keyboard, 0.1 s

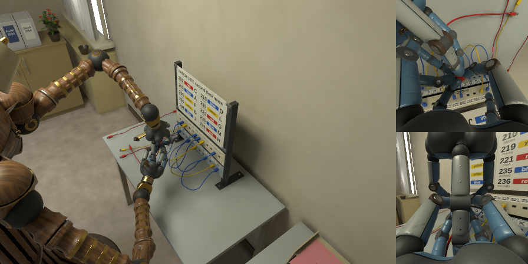R -188 1025 1057, 25 -31 92, 74 67 2, 19, tips 0 -19 179, 19 0 179, 0 19 179, -20 0 179. L -182 1021 1085, 9 95 30, -97 1 26, 9, tips 0 14 162, 115 0 177, 0 -15 162, -118 0 177. Base. Camera 2049, 1 65 76, 100 -2 0

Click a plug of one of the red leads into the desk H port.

R> x8 thumb 0 -1 0 index -2 0 0 middle 0 -1 0 ring 1 0 0 L> x9
